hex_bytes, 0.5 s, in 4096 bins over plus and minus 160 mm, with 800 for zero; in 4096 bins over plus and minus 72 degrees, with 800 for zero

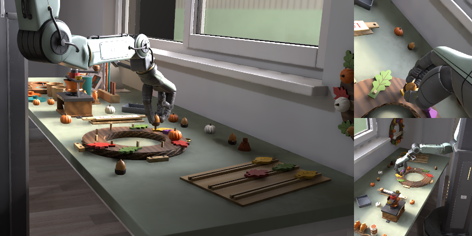R -52 312 1510, 0 100 0, 67 0 75, 16, tips 20 38 148, 31 73 150, 8 73 149, -14 51 68. Base. Camera 380, 1 20 98, 100 -5 0

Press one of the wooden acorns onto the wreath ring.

801804830800800800FEB8038297E97FD7E27F68027EF7F2800800800800800800
